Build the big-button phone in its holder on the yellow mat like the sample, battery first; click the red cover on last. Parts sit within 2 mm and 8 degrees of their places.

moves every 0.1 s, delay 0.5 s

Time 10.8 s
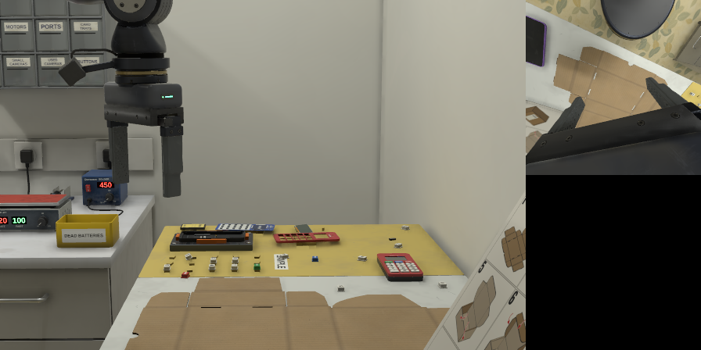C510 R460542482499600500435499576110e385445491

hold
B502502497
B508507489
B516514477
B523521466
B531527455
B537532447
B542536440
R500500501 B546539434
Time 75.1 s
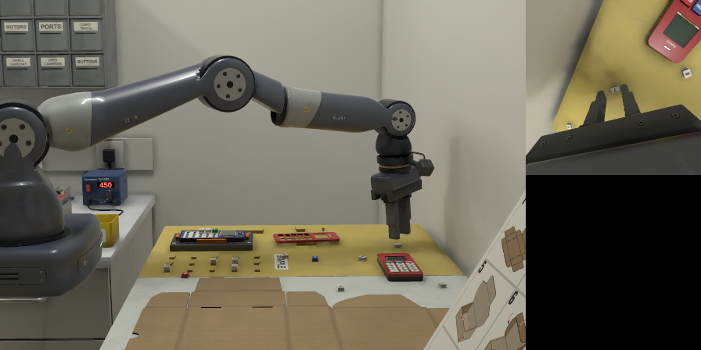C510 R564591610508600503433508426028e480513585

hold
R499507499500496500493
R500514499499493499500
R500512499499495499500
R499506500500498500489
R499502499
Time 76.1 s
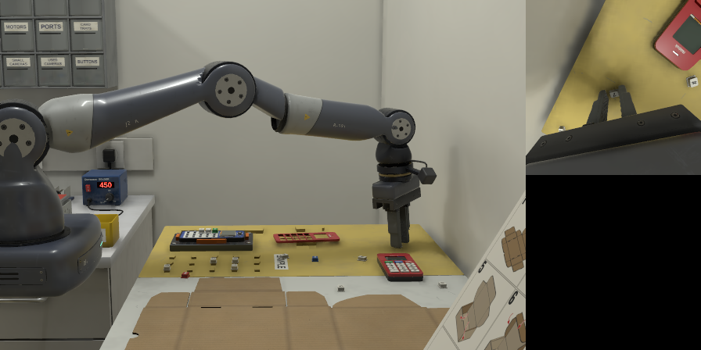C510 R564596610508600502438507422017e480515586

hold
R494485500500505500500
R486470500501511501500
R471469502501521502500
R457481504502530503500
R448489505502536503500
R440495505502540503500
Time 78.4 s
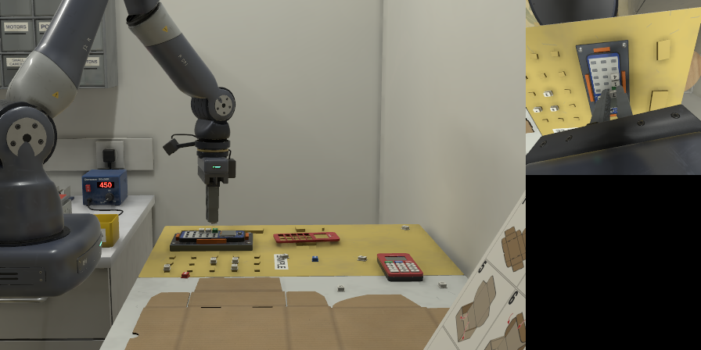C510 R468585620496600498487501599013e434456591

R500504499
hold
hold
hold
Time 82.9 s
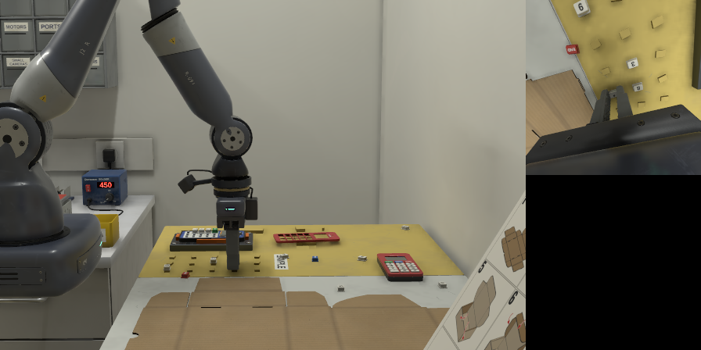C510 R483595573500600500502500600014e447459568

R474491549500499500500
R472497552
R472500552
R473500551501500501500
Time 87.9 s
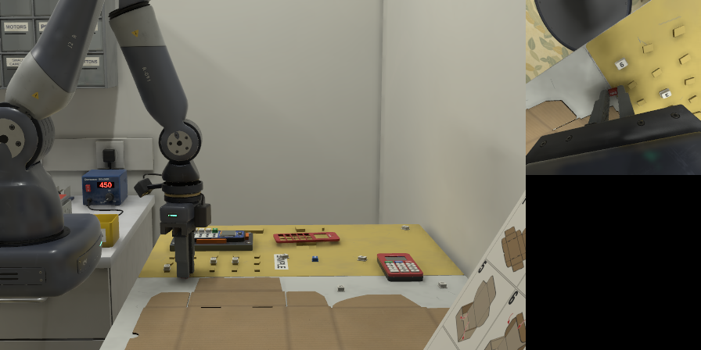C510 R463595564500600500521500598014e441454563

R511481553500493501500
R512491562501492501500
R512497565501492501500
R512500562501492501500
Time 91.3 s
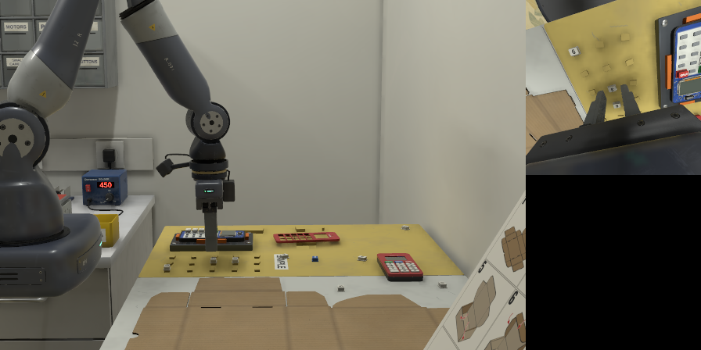C510 R473589583500600501495499600028e438453573

R500506500500501500493
R500512500
R500511500500501500500
R499506500500501500489
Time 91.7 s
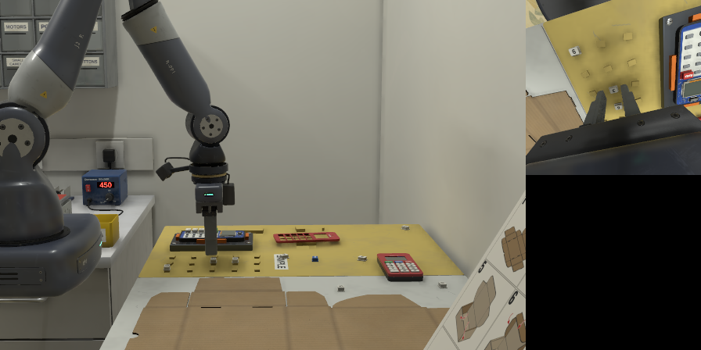C510 R473590583500600500495500600028e439454573

R499503499
hold
hold
R499488503500500500496
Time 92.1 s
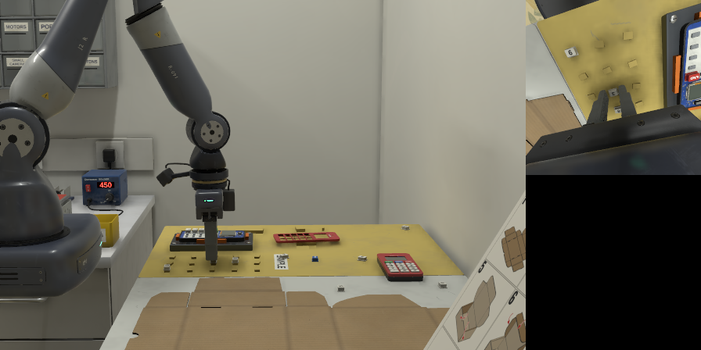C510 R473594583500600500496500600021e441456574

R497475510
R494474529500501500500
R492482546
R491491553500502501500
R491499548
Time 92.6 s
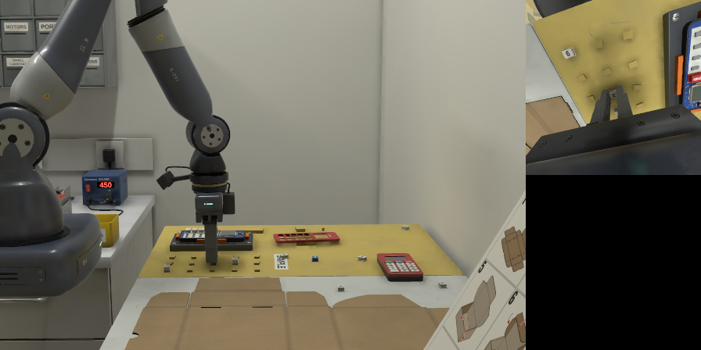C510 R473594583500600500497500600013e443456575

R493505536
R496507522
R498508510501501500500
R499508502
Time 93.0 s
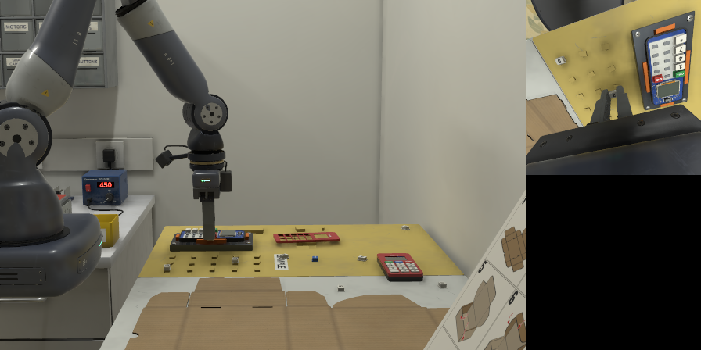C510 R471585595501600499498501600013e433452579

R500506499
R500505499
hold
hold
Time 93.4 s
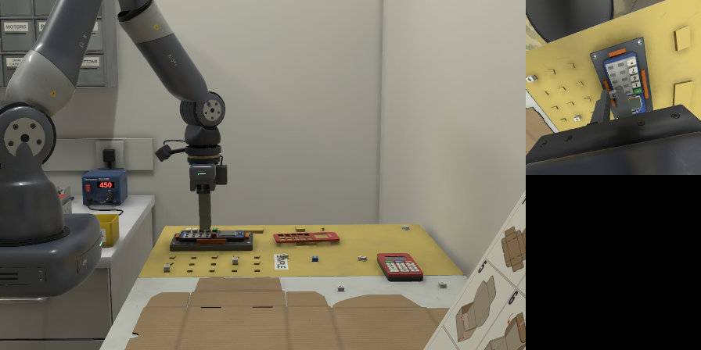C510 R468586611500600499500501600013e433454587

hold
R499500499500500500510
R499500499500500500504
hold
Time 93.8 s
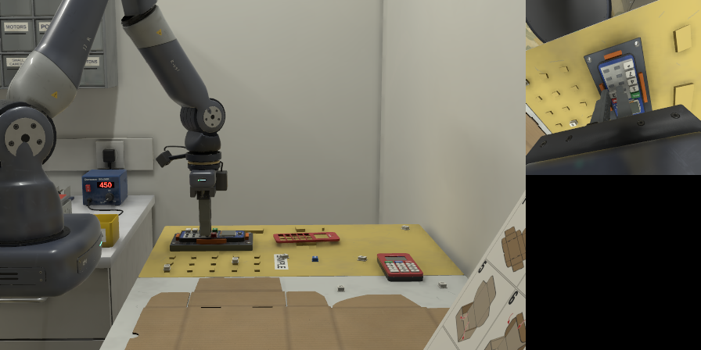C510 R468589612500600500501500600013e435456589

R500499499
hold
hold
hold
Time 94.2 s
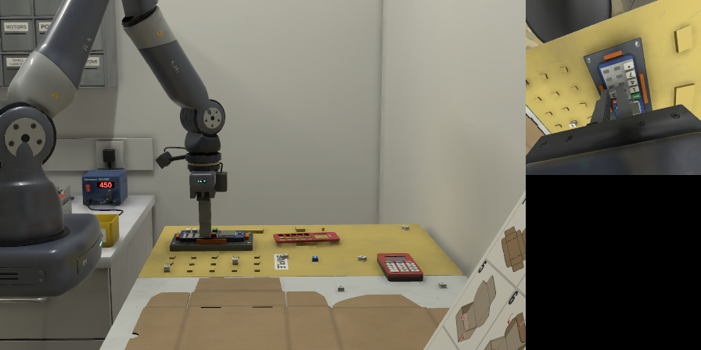C510 R468590612500600500501500600017e435456589

hold
R499498499
R499494499
R505491496500502500511
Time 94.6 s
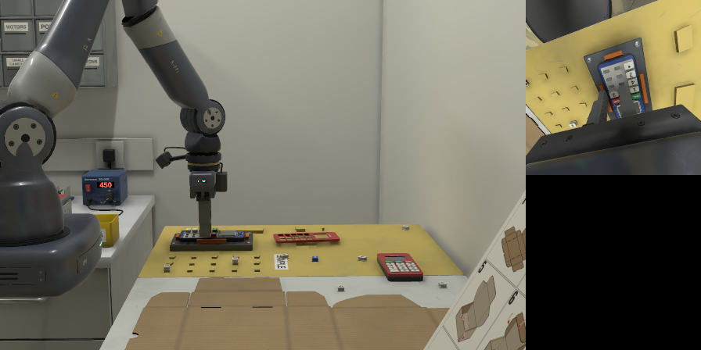C510 R468590612500600500501500600017e435456589

R516490491500506500500
R529492485500516500500
R542495478500530500500
R549498474500539500500
R552499473501541499500
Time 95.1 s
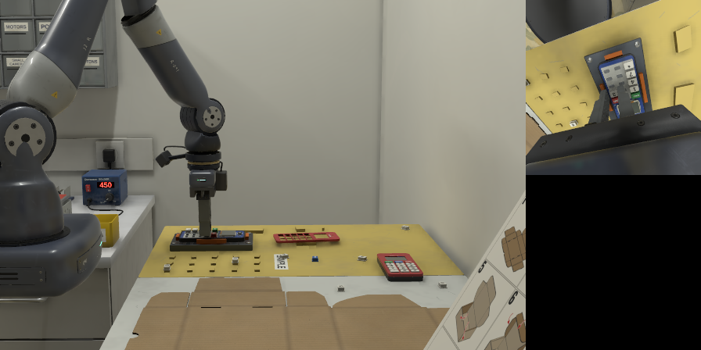C510 R468589612500600500501500600017e434455589

R548502475500540499500
R543507477500538500500
R531511483500529500500
R517514491500515499500
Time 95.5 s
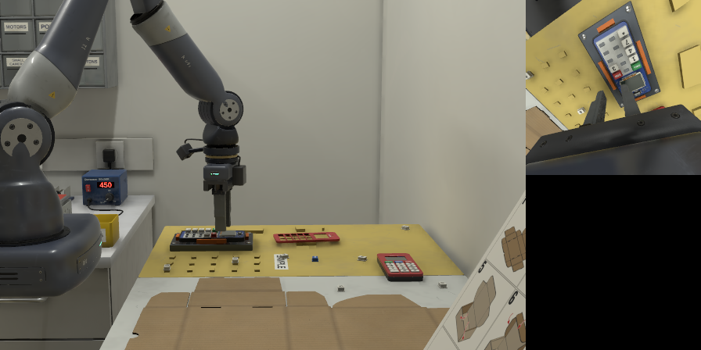C510 R480586606499600500525500597028e438456584

R507511496500505499500
hold
R499500499
hold
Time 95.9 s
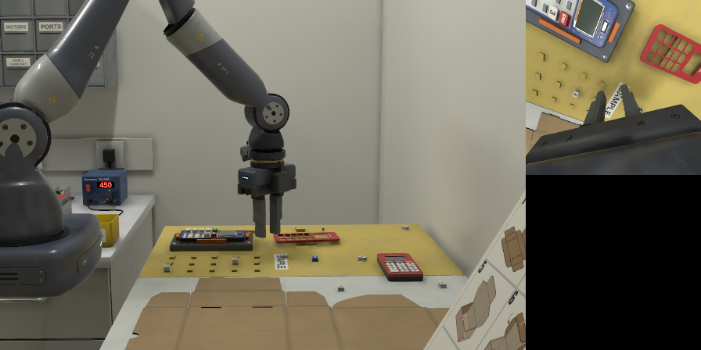C510 R501587596499600500576500565028e450462579

hold
hold
hold
R499499500
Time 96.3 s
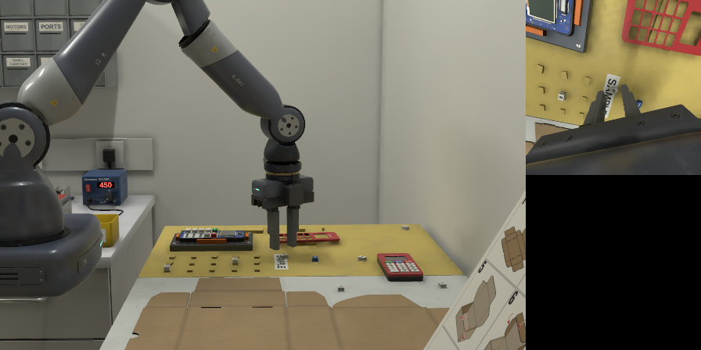C510 R506592593500600500584500554028e454466578

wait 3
R500506500500502500493
R500512500500503500500
R500511499
R499506499500501500489
R499502499
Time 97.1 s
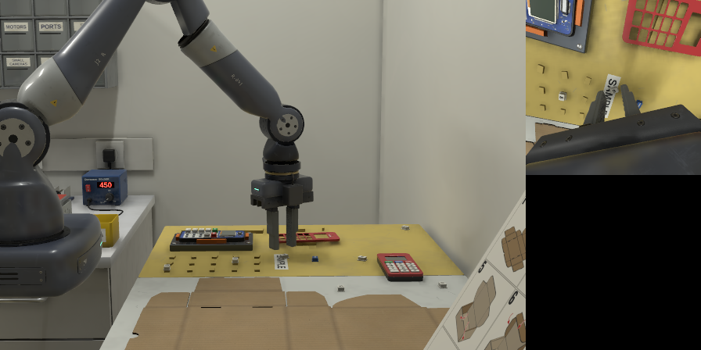C510 R506591593500600500584500554028e454466578

R499501500
hold
R499501500500500500496
hold
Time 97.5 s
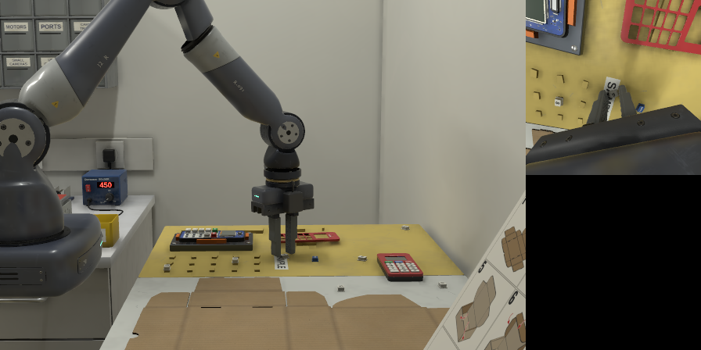C510 R506595593500600500586500552021e456468579

hold
R495486501500496500500
R487472505500490500500
R469470513500478500500
R453480520500466500500
R445490525500460500500
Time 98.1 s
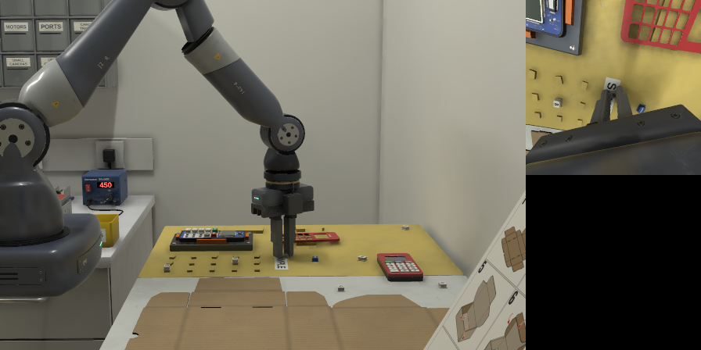C510 R506596593500600500586500551013e457469579

R442497526500459501500
R444500524500459501500
R450501522500462501500
R464505516500475501500
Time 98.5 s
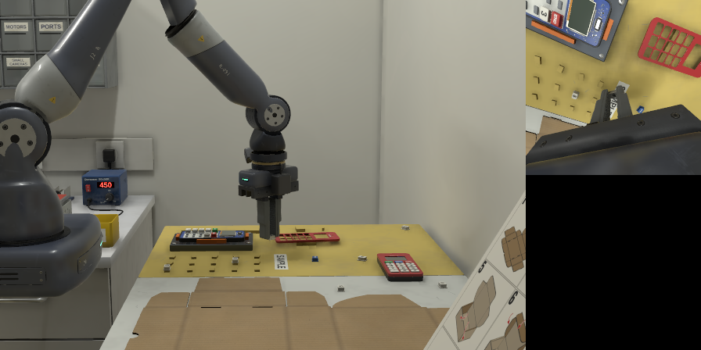C510 R497586598500600500571500570013e449462579

R477508510501488501500
R489509504501496501500
R497508500500499500500
R500506499
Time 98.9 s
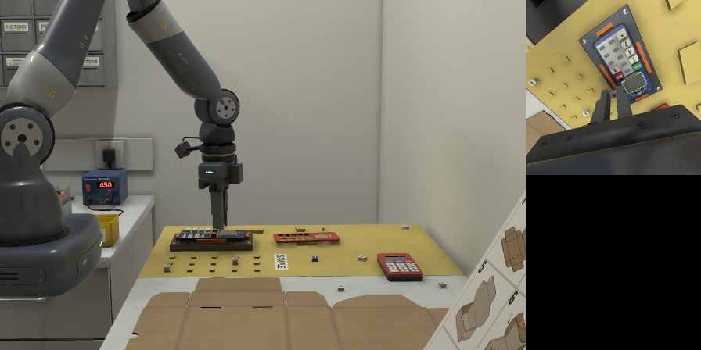C510 R473585608500600500518500598013e435454584

R500504499
R500502499
hold
hold
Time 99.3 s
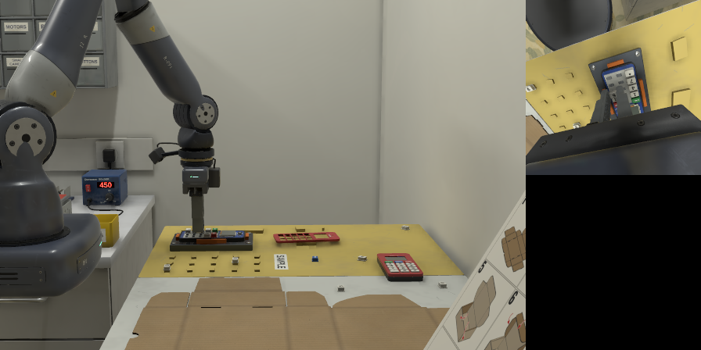C510 R464588612499600500500500600013e432454588

R499500500
hold
R500500499500500500510
R500500499500500500504
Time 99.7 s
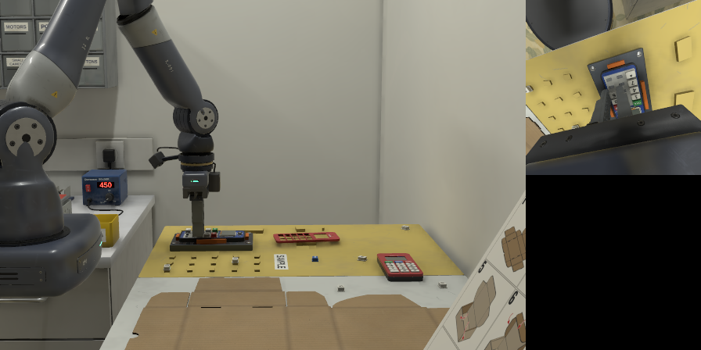C510 R464590612499600500500500600013e433455589

hold
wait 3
R499497499
R499493499
R498491494501500500511
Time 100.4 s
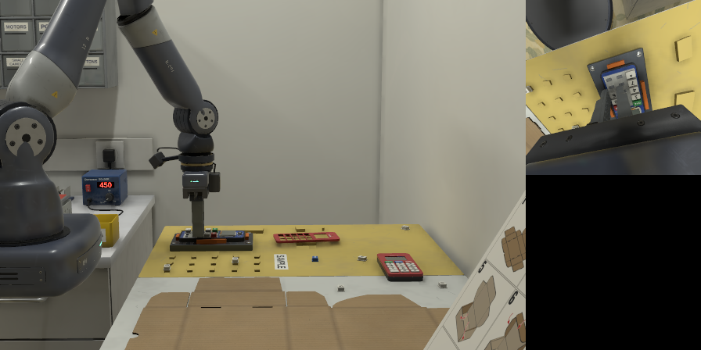C510 R464590612500600499500501600013e433455590

R495490483
R491491469500499500500
R487495456
R485498448500498500500
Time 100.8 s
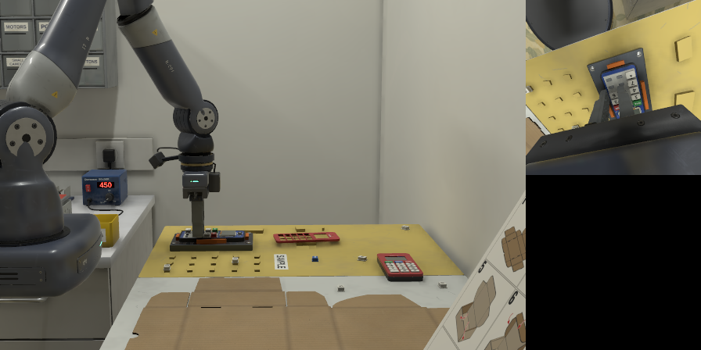C510 R464590612499600499500501600017e433455589

R484500445500498499500
R485502449499498499500
R486505455
R489509464499499500500
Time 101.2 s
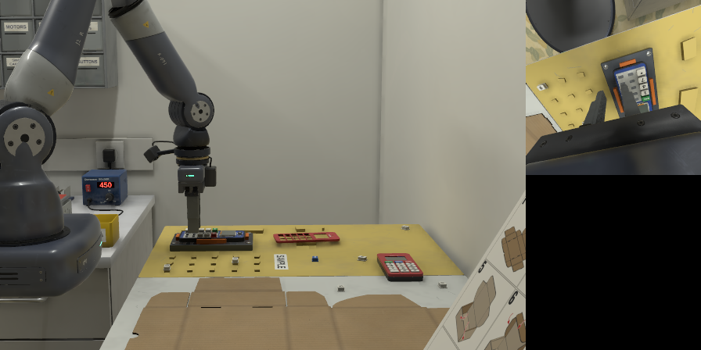C510 R462586605499600500499500600028e429451584

R494512478
R498510490
R499505496
hold
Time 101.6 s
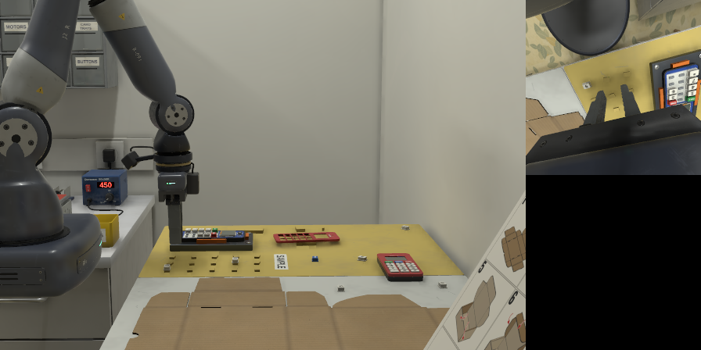C510 R456586583500600501497499600028e426448572

hold
hold
hold
hold
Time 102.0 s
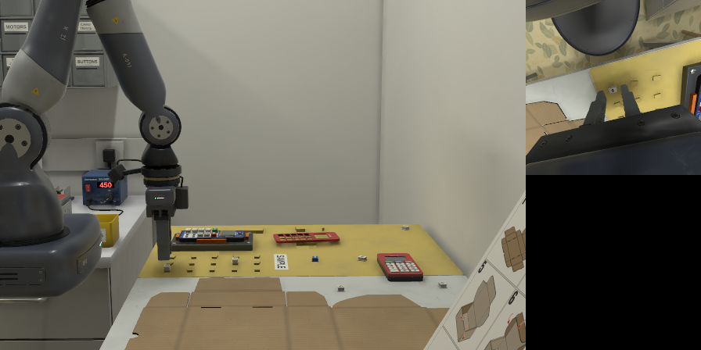C510 R453590573500600500496500600028e430449568

R501500500
hold
hold
hold
R500507499501500500493
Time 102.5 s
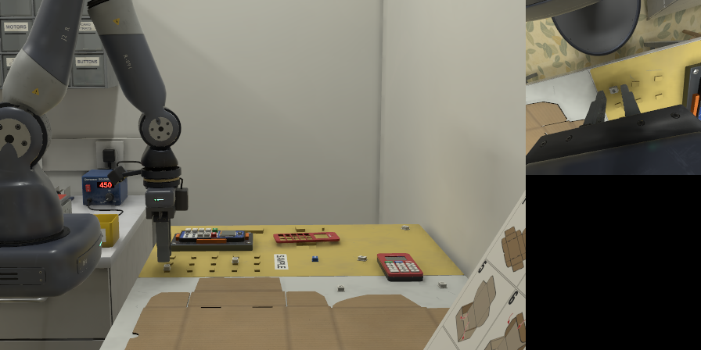C510 R453590573500600500496500600028e431449568

R500512499
R500511499500501500500
R500506500500501500489
R500502500500500500500
R500501499
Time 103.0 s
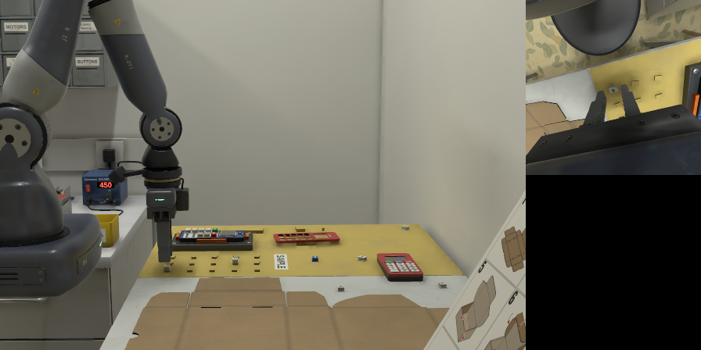C510 R453590573500600500496500600028e431449568

hold
R499501499500500500496
hold
hold
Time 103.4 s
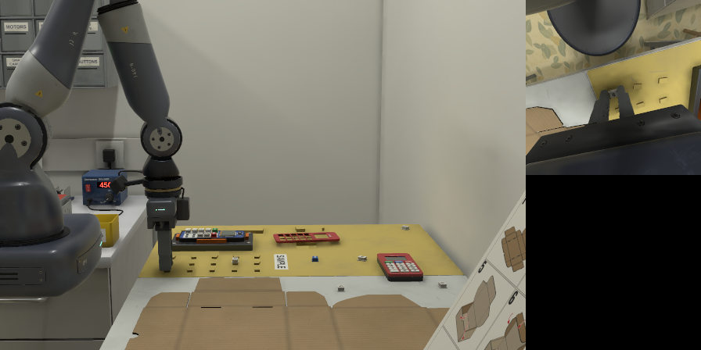C510 R453594573500600500497500600014e437452569

R500488504
R501476511
R505475528500501500500
R509482544500502500500
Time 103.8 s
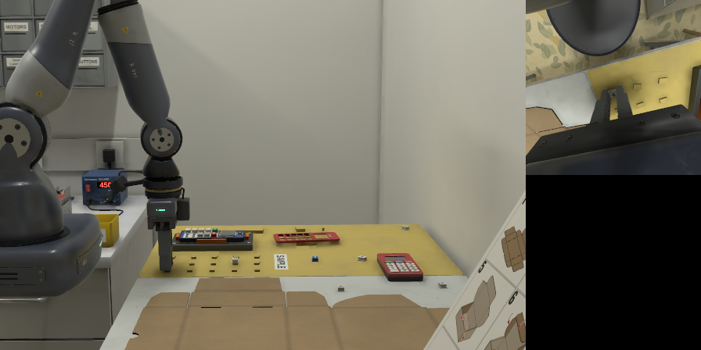C510 R453594573500600500497500600013e437452569

R512490554500502501500
R512497555501502501500
R511501552
R509502546501501500500
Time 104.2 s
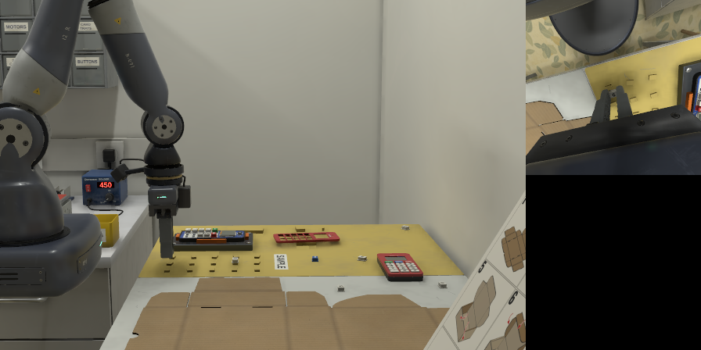C510 R454588576500600500497500600013e430449569

R506504533501501500500
R504507521
R503508509
R501508502
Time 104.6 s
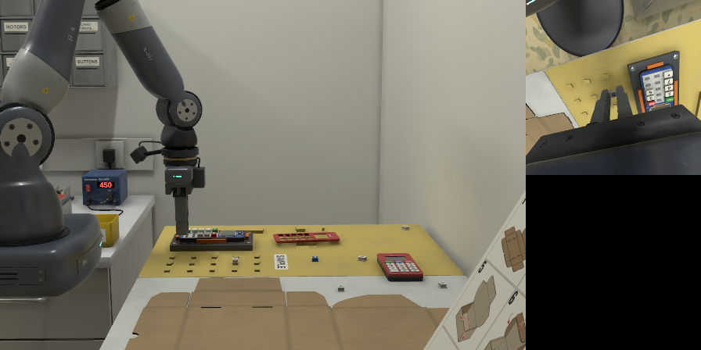C510 R459585599499600499500501600013e426449579

R500506499
R499505499
hold
hold
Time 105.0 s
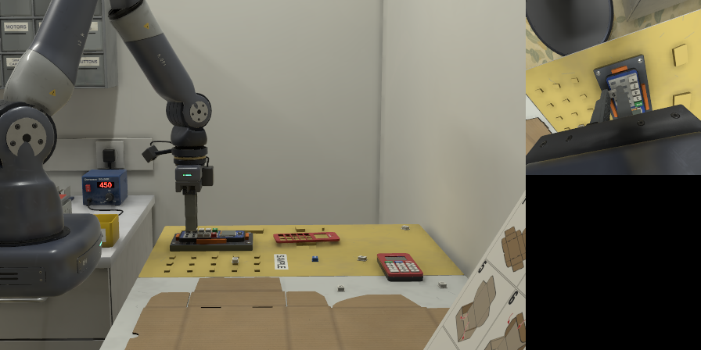C510 R461587612499600500500500600013e430453588

R500500499
hold
R500500499500500500510
R500499499500500500504
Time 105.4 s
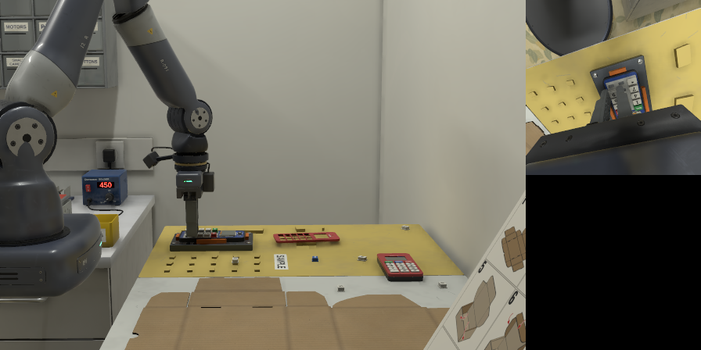C510 R461590612499600500501500600013e432454590

hold
R500495499
R502492499500500500511
R512490495500497500500
R525490491500493500500
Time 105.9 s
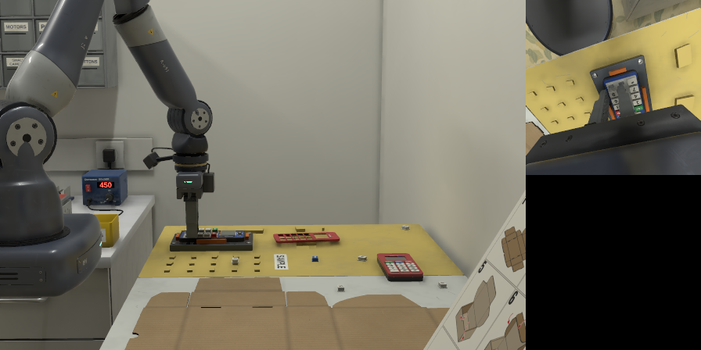C510 R461590612499600500501500600022e432455590

R541493486500487500500
R553497483500480500500
R557499481500477499500
R558499481500477499500
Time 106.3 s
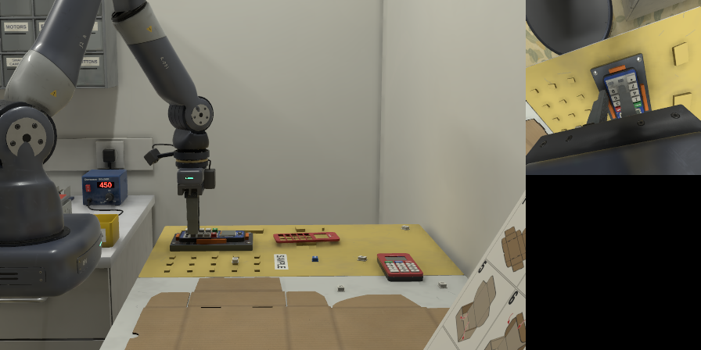C510 R463588612499600500500500600025e431454589

R558499481500477499500
R556499482500477499500
R557499481499476499500
R556499482499477499500
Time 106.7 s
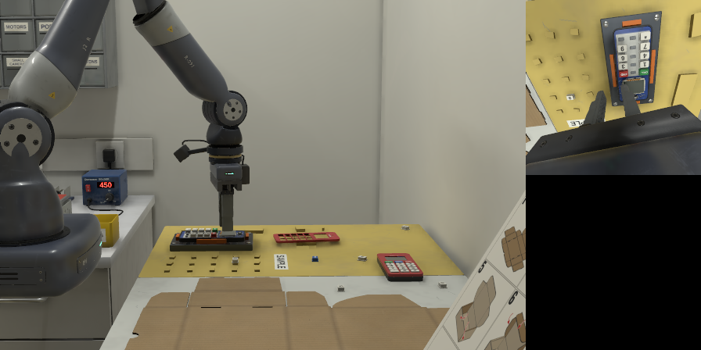C510 R482585606499600500477500597028e437456584

R557500482500477499500
R556501482500477499500
R551504484500478499500
R543508487499480499500
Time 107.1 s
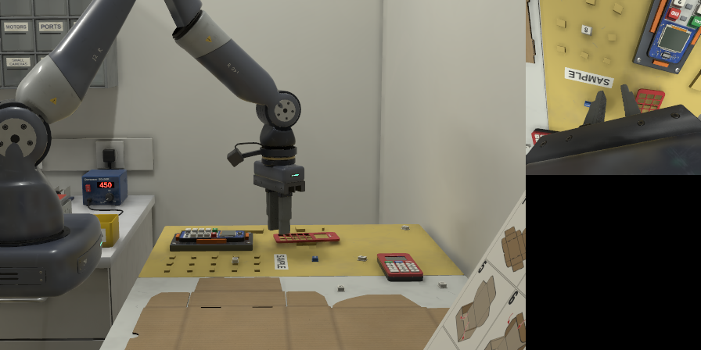C510 R507585598499600501445499584028e450463580

R528513491499487499500
R513514496500495499500
R503508498
hold
